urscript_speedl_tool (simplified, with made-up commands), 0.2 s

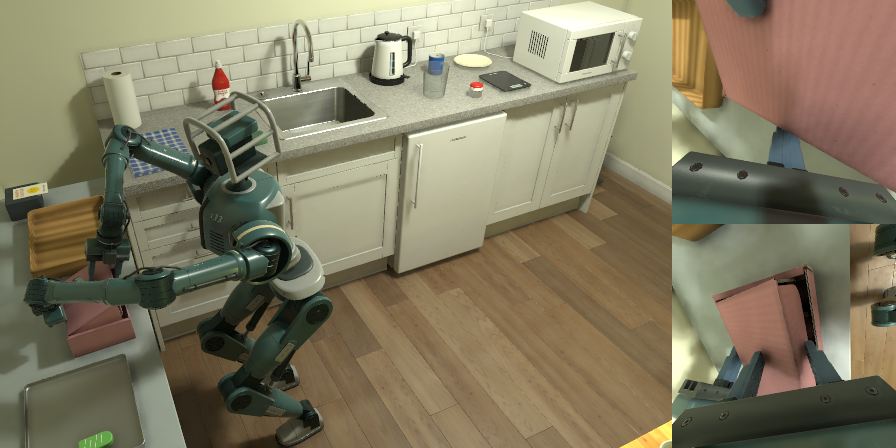R -664 1063 1206, -30 94 -15, 85 33 41, 56. L -774 1119 1130, -21 83 52, 40 56 -72, 0. Base. Camera 2000, 0 59 81, 100 0 0

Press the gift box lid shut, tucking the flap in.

right: speedl(in_tool([0.003, 0.013, 0.005, -0.41, -0.01, -0.02]), a=5)
right: rq_move(113)
left: speedl(in_tool([0.000, 0.000, 0.000, 0.00, 0.00, 0.00]), a=5)
left: rq_move(255)
set_base([0.000, 0.000, 0.00])
